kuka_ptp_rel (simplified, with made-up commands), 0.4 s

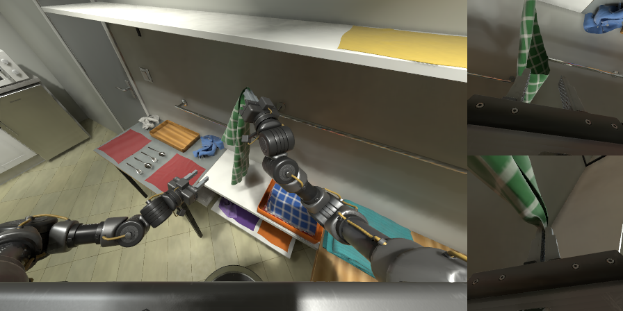R joints 38 10 -48 120 35 -50 27, 628 -50 580, 94 30 15, -34 86 38, 3. L joints 35 48 -91 123 40 -29 36, 493 140 289, 82 -52 -24, 54 84 -1, 50. Torso joints 945. Base. Head 0 49. Camera 128 0 838, 66 0 -75, 0 -100 0

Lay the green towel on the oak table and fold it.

R: PTP_REL {A1 -0.05, A2 0.09, A3 3.19, A4 -1.01, A5 -7.56, A6 -0.17, A7 19.82}
R: GRIP(5.2)
L: PTP_REL {A1 0.41, A2 -0.64, A3 -0.34, A4 0.40, A5 -1.89, A6 2.21, A7 -0.44}
